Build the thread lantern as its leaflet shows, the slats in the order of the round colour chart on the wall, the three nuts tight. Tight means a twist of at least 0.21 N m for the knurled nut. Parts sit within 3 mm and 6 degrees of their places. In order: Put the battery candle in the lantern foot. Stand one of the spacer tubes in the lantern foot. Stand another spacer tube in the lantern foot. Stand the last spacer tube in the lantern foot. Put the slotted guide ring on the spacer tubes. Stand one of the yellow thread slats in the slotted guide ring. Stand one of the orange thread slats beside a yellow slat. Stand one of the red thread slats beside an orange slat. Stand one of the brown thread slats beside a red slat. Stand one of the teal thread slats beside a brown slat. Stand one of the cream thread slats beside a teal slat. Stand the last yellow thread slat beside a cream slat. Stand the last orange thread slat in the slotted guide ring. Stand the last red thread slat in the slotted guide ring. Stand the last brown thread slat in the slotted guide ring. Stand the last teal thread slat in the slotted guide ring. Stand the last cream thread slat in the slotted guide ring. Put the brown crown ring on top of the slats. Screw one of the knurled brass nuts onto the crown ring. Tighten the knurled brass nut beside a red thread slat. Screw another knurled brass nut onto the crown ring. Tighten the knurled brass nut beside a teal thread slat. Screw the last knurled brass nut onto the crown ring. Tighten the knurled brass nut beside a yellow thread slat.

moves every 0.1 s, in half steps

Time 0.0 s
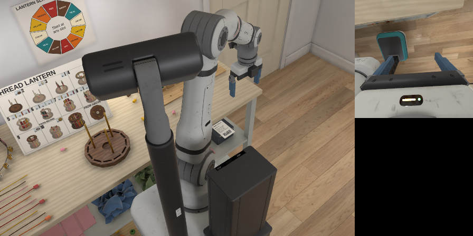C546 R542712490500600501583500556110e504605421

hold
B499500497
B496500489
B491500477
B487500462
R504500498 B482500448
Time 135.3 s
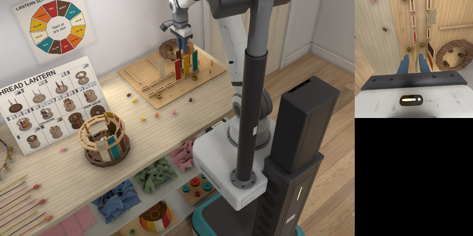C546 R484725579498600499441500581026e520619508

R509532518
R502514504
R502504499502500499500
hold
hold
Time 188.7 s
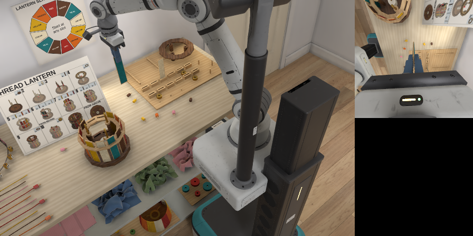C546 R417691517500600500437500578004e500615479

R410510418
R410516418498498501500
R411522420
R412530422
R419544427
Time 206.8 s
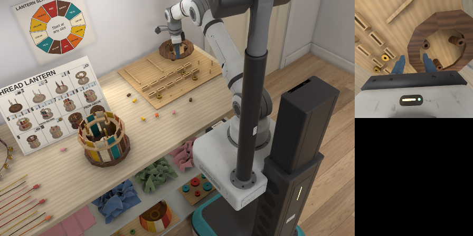C546 R474756614499600500488500599047e509654538

R500544500
R500536500
R500520500
hold
hold
hold
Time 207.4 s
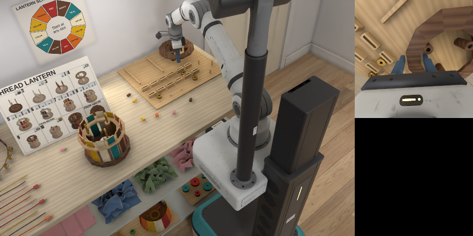C546 R474762614499600500488500599047e508658540

R500500500500502500460
R500500500500502500460
R500500500500500500460
R502500499500498500461
hold
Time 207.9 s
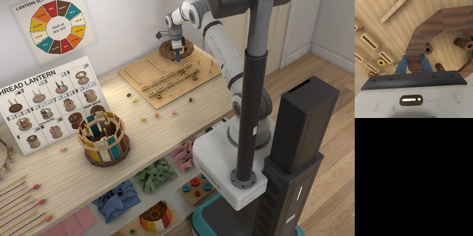C546 R474762614499600500488500599033e508658540

hold
R500490500
R500476500
R500446500
R500416500
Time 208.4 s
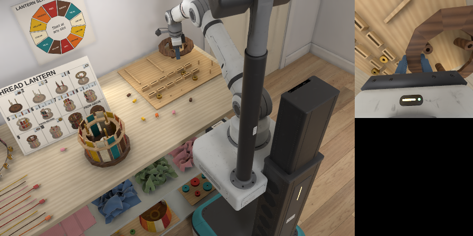C546 R474755614499600500488500599033e508656539

R498392496
R496384488
R488388472500496500500
R481398451500488500500
R473414431500482500500
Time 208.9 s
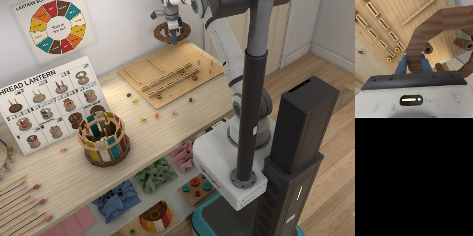C546 R471729607499600500483499599033e510641530

R468428415500476500500
R463442407500472500500
R459454399500470500500
R459464395500470500500
R458472393500472500500
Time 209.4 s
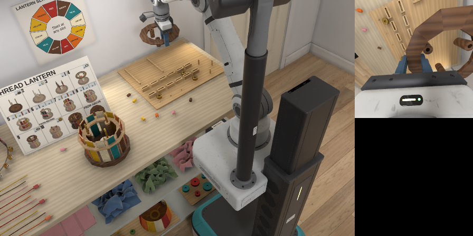C546 R462717583499600501460499592033e510625512

R458476393500472500500
R457480391500474500500
R457484391498474501500
R457490391498474501500
R457492391500474500500
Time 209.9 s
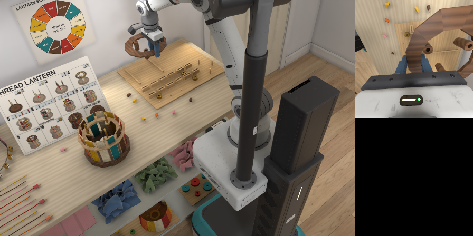C546 R451713556499600500440499580033e510616496

R456494390500476500500
R456496390500476500500
R457498391498476501500
R457498391498476501500
R457498391500478500500
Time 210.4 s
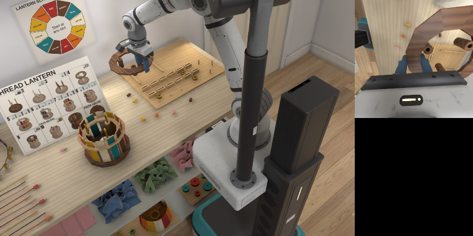C546 R440712528499600500425499566033e510612483

R457498391500478500500
R457498391500476500500
R457500391498476501500
R457500391498476501500
R457500391498478501500
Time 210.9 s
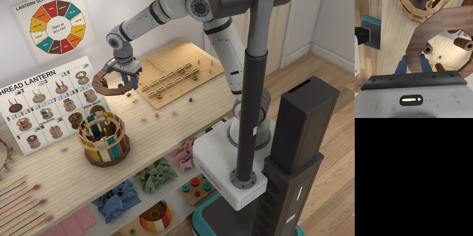C546 R430713501500600500413500549033e507610473

R457498391500478500500
R456500390500480500500
R455502391498482501500
R456508394498486501500
R459514399498490501500
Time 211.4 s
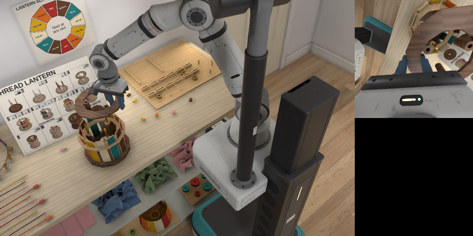C546 R419714473500600500406500535033e502612464

R469522419
R481530451
R493524481
R498514496
hold
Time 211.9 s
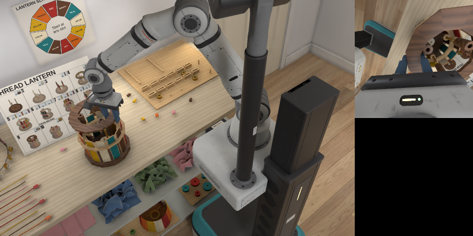C546 R416719464500600499406500534033e497614461

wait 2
R500498500
hold
R498506501
R499512503
R499518503
R500522500501500502500
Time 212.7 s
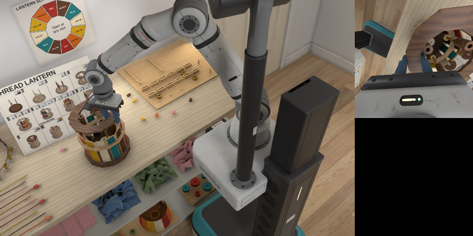C546 R416721465500600499406500534033e495615461

R502534499
R500548500
R498556501
R500550500
R500540500
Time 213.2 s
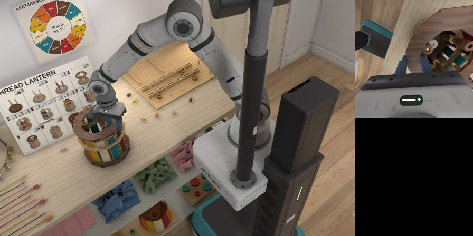C546 R416732465500600500406500534033e490618461

R498526501
R500512500
hold
hold
R500504500499500498514
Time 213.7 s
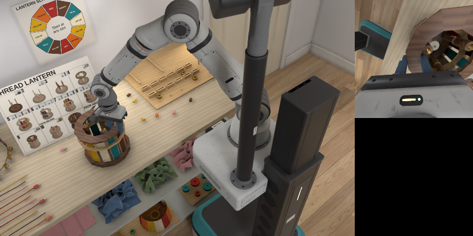C546 R416735465499600499406499535033e489619461

R500504500499500498513
hold
R500498500
R501488502
R500472504
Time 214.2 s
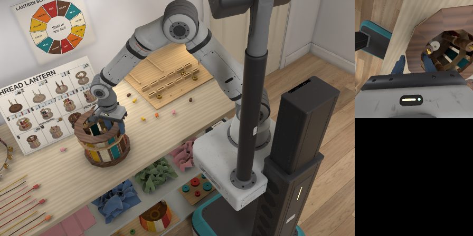C546 R416735465500600499406500535046e489619461

R508454520501496502500
R522438547500490500500
R533438577500484500500
R542452598500476500500
R546470607500472500500
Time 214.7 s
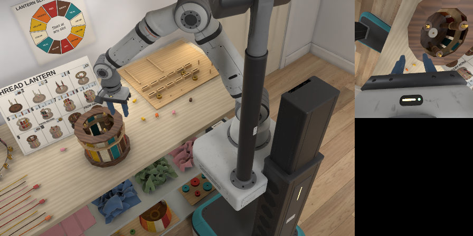C546 R421722478499600499403499524046e499613466

R548482610502470499500
R547488613502472499500
R549494612502472499500
R549500612500472500500
R549504612500472500500
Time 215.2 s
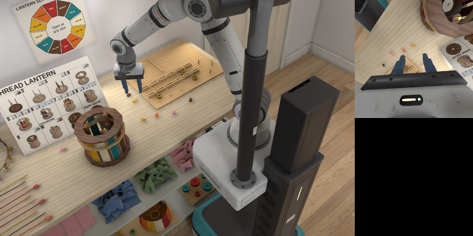C546 R433719506499600499400499500046e506611475

R547514613502470499500
R546522611502468499500
R545538605502466499500
R543552600502466499500
R538570586502464499500
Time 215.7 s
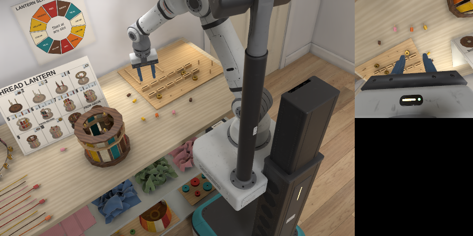C546 R445727533499600499404499472046e506615488

R531586574500466500500
R524602555500472500500
R515610537503480501500
R508598520503488501500
R504572507
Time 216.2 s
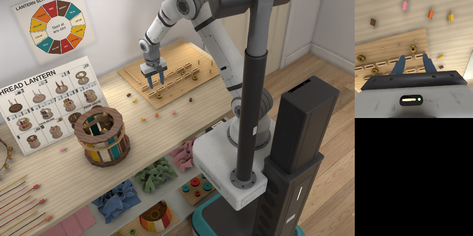C546 R450751546500600499412499452046e498626502

R501542502
hold
hold
hold
hold
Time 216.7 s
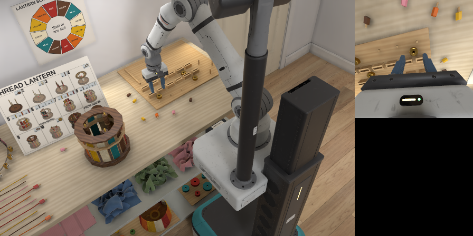C546 R450756547499600500412499452046e496628504

R500514500500500500496
R500526500
R500540500
R500544500
R502542499
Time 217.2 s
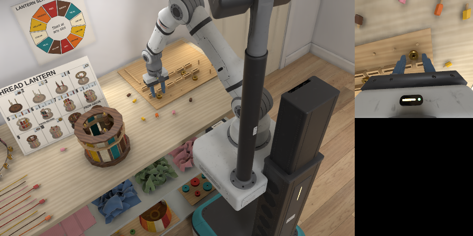C546 R450764547499600500412499452042e493632507

R500534500
R500518500
R500506500
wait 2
R500500500500500500460
R500500500500500500460
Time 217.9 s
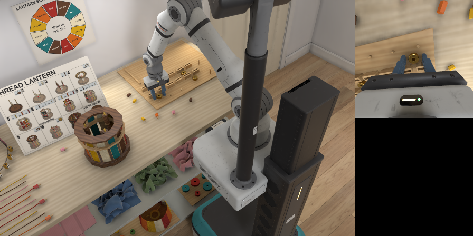C546 R450768547499600500412499452042e491635509

R500500500500500500460
R500500500500500500461
hold
hold
R500490500
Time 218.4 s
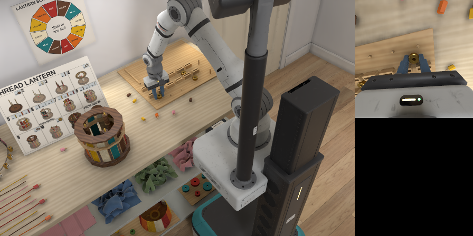C546 R450768547499600500412499452027e491635509

R500474500
R500446500
R500414500
R498392496
R494382492500502500500
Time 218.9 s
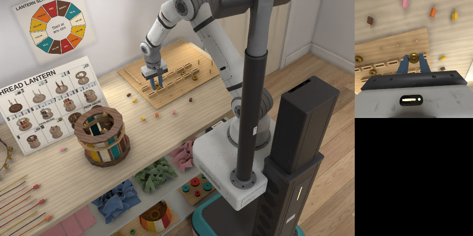C546 R450749546499600500412499452027e497626503

R484386481500506500500
R472392467499510498500
R459406451499514498500
R445420436499516498500
R435438426500518500500
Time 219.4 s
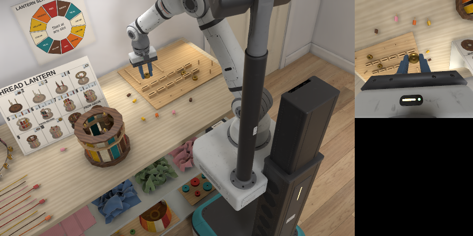C546 R440725535500600500408500462027e503617490

R428454418500518500500
R426466414498518501500
R425476411498516501500
R425486411498514501500
R422492410500514500500
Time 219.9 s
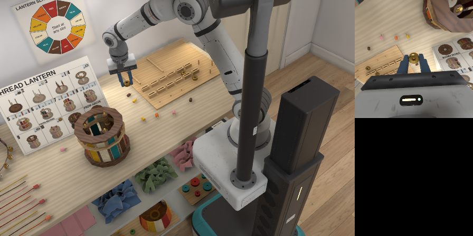C546 R422719513500600500403500475027e498616480

R422496410500514500500
R421500408500514500500
R422500410499514503500
R422500410499514503500
R424500409498514501500
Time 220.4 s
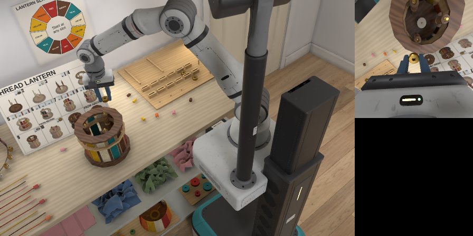C546 R402718490499600500401499487027e487622472

R423502407500512500500
R423508412500510500500
R427516416498508501500
R443524433498506501500
R465530459
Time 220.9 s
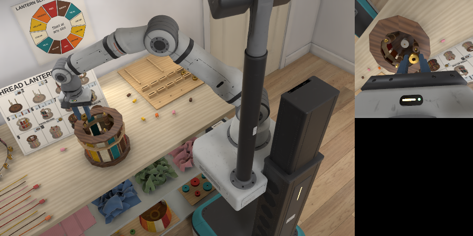C546 R385722470500600500400500495027e474632464

R486526482
hold
R499502498
hold
hold
R500504500
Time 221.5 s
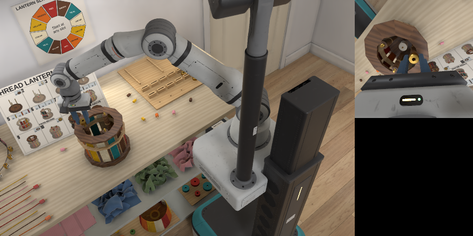C546 R384725469500600499400500495027e472634463

R500510500500492500500
R500510500500468500500
R500506500500440500500
R501504502500418500500
R501504502500406500500
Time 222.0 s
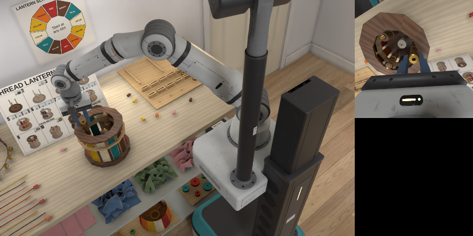C546 R384726469500600499408499460027e471634463

R500504500500402500500
R500504500500404500500
R500504500500414500500
R500506500500426500500
R500508500498454501500
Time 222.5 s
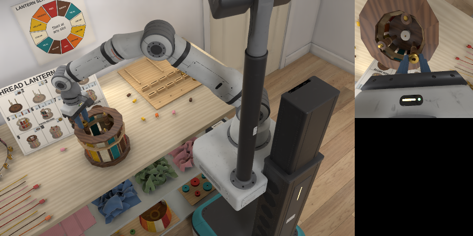C546 R384728469500600499462499408027e471635464

R500510500498480501500
hold
hold
R498502501500550500500
R498502501500600500500
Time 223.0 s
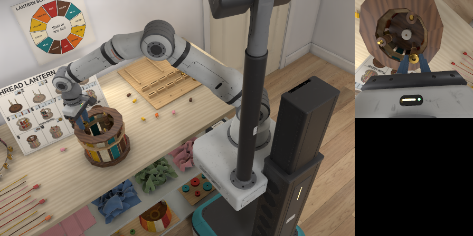C546 R385729469500600499461499408027e470635464

R498502501500628500500
R498502501500632500500
R498502501500632500500
R498502501500632500500
R498502501500632500500
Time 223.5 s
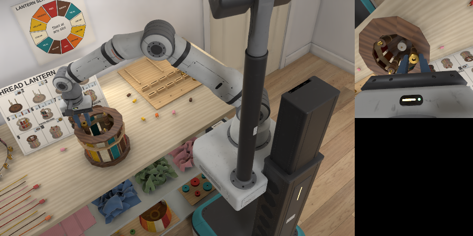C546 R385729469499600499400499494027e471635464

R498502501500632500500
R498502501500632500500
R498502501499632498500
R498502501499632498500
R497502499500632500500
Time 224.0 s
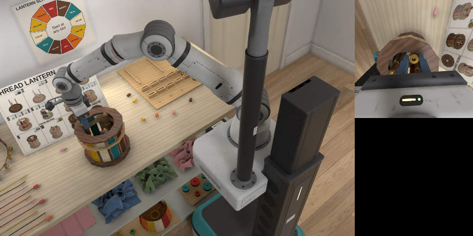C546 R385729469499600499452500587027e470635464

R497502499500632500500
R497502499498632501500
R498502501498632501500
R498502501500632500500
R498502501500632500500
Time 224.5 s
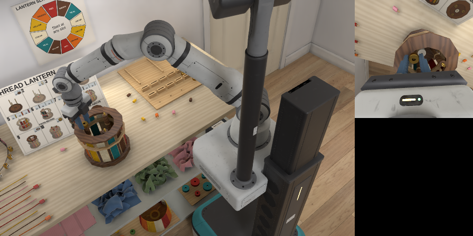C546 R385729469500600500558501581027e470635464

R498502501498632501500
R498502501500632500500
R498500501500632500500
R498500501500630500500
R498500501500630500500
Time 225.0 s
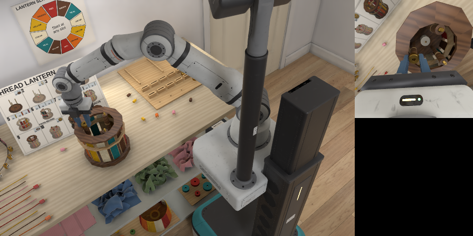C546 R385729469500600499598500482027e470635464

R498500501500632500500
R498500501500632500500
R498500501500630500500
R498500501500622500500
R498500501500580500500
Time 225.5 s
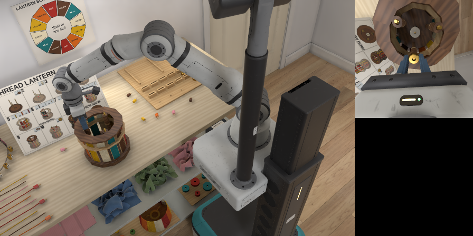C546 R385729469500600499528499404027e470635464

R498500501500534500500
hold
hold
R498500501500500500514
R498500501500500500508
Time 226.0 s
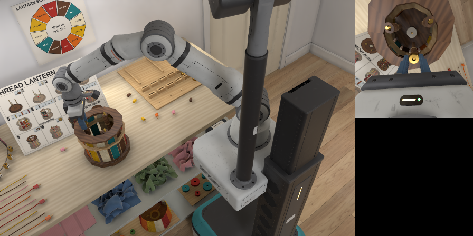C546 R385729469500600499513499401028e470635464

hold
hold
hold
hold
hold
